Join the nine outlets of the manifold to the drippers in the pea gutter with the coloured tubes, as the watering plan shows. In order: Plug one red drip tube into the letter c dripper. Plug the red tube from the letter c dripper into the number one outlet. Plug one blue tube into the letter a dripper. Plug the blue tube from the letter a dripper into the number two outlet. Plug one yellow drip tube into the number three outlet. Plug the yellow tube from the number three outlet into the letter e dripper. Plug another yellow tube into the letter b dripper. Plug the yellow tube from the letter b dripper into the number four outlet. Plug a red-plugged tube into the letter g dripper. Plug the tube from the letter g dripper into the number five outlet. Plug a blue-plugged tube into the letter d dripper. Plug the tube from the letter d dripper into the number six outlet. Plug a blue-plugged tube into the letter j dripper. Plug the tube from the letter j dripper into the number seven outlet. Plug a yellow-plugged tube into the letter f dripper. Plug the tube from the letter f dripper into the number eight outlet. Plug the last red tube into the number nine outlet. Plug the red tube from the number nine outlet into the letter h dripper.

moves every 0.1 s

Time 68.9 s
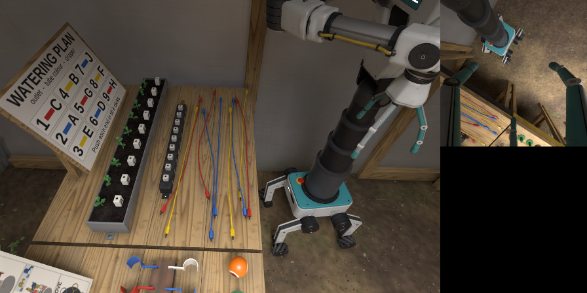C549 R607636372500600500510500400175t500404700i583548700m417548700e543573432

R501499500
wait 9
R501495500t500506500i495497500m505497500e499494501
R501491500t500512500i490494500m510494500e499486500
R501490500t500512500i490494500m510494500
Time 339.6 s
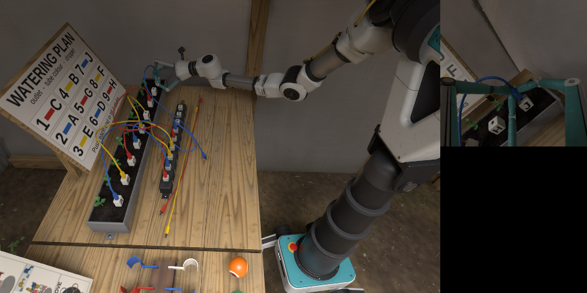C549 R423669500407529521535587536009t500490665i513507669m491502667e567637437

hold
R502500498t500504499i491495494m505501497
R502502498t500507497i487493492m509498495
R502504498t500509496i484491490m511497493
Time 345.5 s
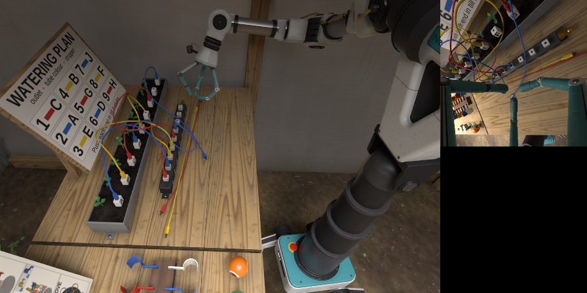C549 R475662442467587464584545530023t500482667i515509667m485509667e588609474

R511529452502537473500e473507491
R510529452504539476500e470514485
R511529451505540478500e469520478
R510529451507541480500e467526471
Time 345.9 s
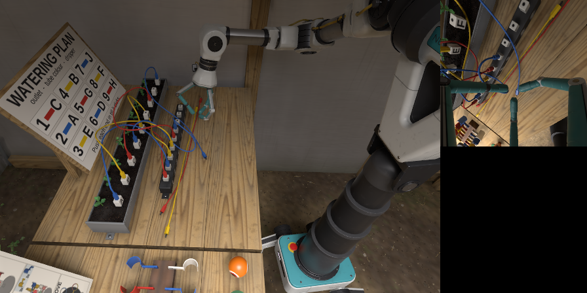C549 R478673428479595479598520493023t500482667i515509667m485509667e579612471

R510529452508541481500e465529465
R509531454509539482500e466531460
R509533457509535484500
R508537462508527487500
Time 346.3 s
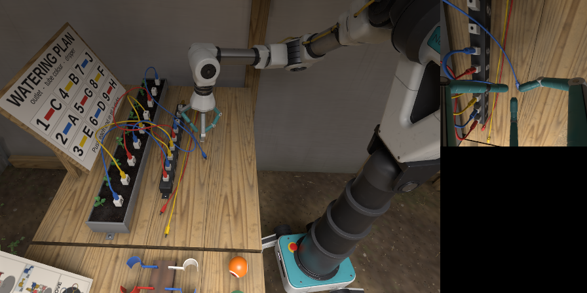C549 R482683415493599493589504454023t500482667i515509667m485509667e569622459

R507539468507519491500
R506538475505513494500e489514478
R505533481504508496500e491506488
R504522488503505498500e493501495
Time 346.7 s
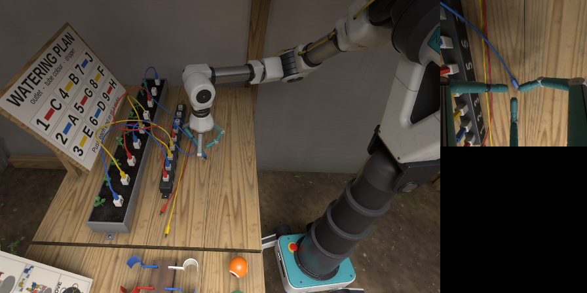C549 R484695408499600499581500442023t500482667i515509667m485509667e564627450

R503512493
hold
hold
hold
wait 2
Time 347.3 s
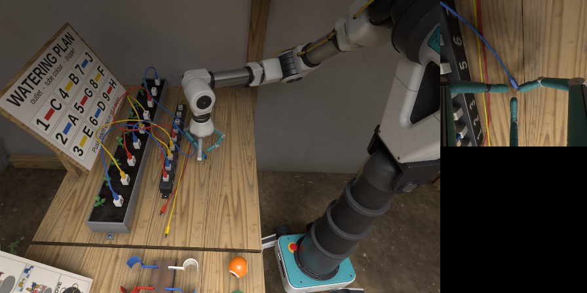C549 R484697407500600501581500441023t500482667i515509667m485509667e562627450

R500499500
R500500500
hold
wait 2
R500506502
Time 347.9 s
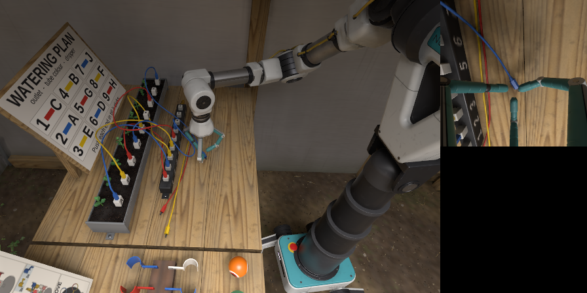C549 R484698407500600500581500441023t500482667i515509667m485509667e562627450

R499513504500501500500
R499519506
R499519505
R500517503
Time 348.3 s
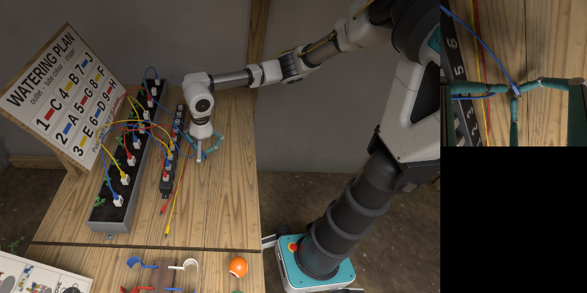C549 R483703409500600500580500440023t500482667i515509667m485509667e563628449

R501513501
R501509500
hold
hold
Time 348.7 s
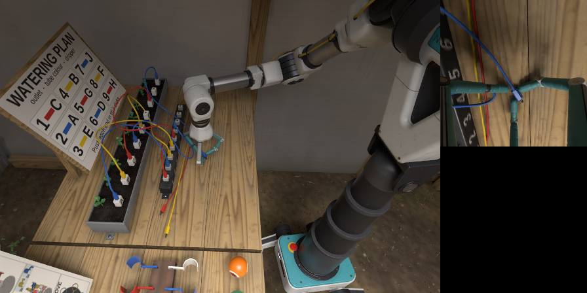C549 R483705409500600500580501440022t500483666i515509667m485510667e563629449

Rt500501502i498499501m502498501
Rt500503502i496498501m503497501
Rm504497501
Rt500504501i501500500m499500500
